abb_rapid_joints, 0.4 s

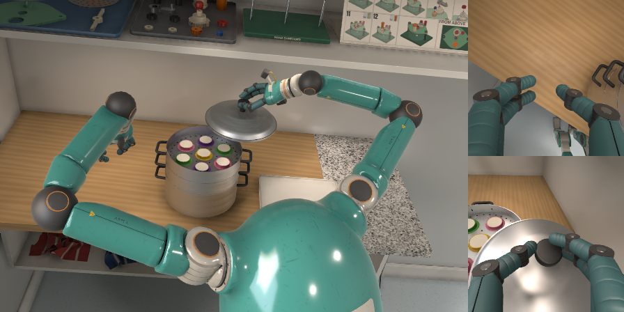R joints 137 95 -85 120 -85 45 -76, 553 -162 298, 67 50 -54, 68 -70 20, 22, tips 0 -20 144, 12 12 143, -12 26 147. L joints 131 90 -74 110 -83 89 -39, 527 280 238, 42 0 -91, -1 -100 0, 26, tips 0 22 146, 12 -21 147, -12 -21 147. Torso joints 390. Base. Camera -539 596 1097, 65 -45 -61, -50 -86 10
T_ROB_R: MoveAbsJ [137.5,95.2,-84.7,120.3,-84.7,44.9,-76.2], vmax, fine, tool0;
T_ROB_R: g_MoveTo 21.7;
T_ROB_R: Set_thumb [0.0,-19.7,144.3];
T_ROB_R: Set_index [11.5,11.8,143.2];
T_ROB_R: Set_middle [-11.5,26.3,147.0];
T_ROB_L: MoveAbsJ [130.5,89.9,-74.4,110.4,-82.7,89.0,-39.2], vmax, fine, tool0;
T_ROB_L: g_MoveTo 25.9;
T_ROB_L: Set_thumb [0.0,21.9,145.6];
T_ROB_L: Set_index [11.5,-21.1,146.8];
T_ROB_L: Set_middle [-11.5,-21.3,147.1];
Set_torso [390.0];
Set_base [0.0,0.0,0.0];

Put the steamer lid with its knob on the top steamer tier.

T_ROB_R: MoveAbsJ [137.9,90.5,-85.8,120.0,-81.1,41.0,-80.3], vmax, fine, tool0;
T_ROB_R: g_MoveTo 7.1;
T_ROB_R: Set_thumb [0.0,-9.0,140.5];
T_ROB_R: Set_index [11.5,12.4,143.1];
T_ROB_R: Set_middle [-11.5,9.1,142.3];
T_ROB_L: MoveAbsJ [130.4,89.9,-74.4,110.5,-82.7,88.8,-39.2], vmax, fine, tool0;
T_ROB_L: g_MoveTo 26.2;
T_ROB_L: Set_thumb [0.0,22.0,145.6];
T_ROB_L: Set_index [11.5,-21.2,146.7];
T_ROB_L: Set_middle [-11.5,-21.6,147.1];
Set_base [-0.2,-0.1,0.0];
